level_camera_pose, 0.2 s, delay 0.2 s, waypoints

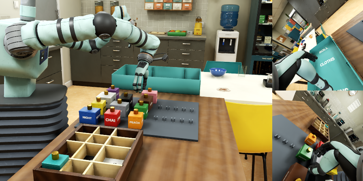R 26 321 1110, -1 100 0, -47 -1 -88, 37, tips 12 15 104, 20 64 105, 5 64 105. L 15 198 1544, 0 100 0, -99 0 -12, 81, tips 13 10 103, 18 -89 104, 3 -90 105. Base. Camera 438, 0 28 96, 100 -1 0
R507580528499600500453499412037t500500500i500500500m500500500 L504549636500600500401500488081t500500500i500500500m500500500 B500500500

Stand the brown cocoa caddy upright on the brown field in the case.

R510581535501600501452501412037t500499500m500501500 B500501500
